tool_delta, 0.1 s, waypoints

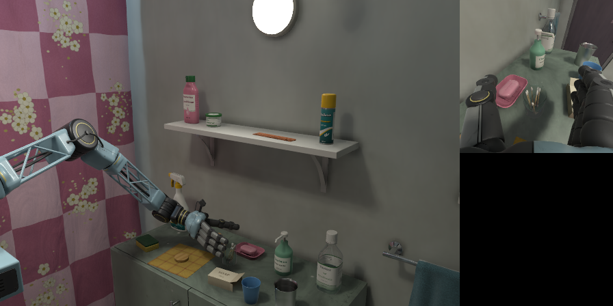R -11 689 1363, 92 29 -27, -29 1 -96, 152, tips 0 -91 177, 30 89 178, 0 89 178, -30 90 178. Camera 805, 0 25 97, 100 1 0

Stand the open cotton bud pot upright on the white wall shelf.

R494500502500500500482t500513500i500487500m500487500r500487500
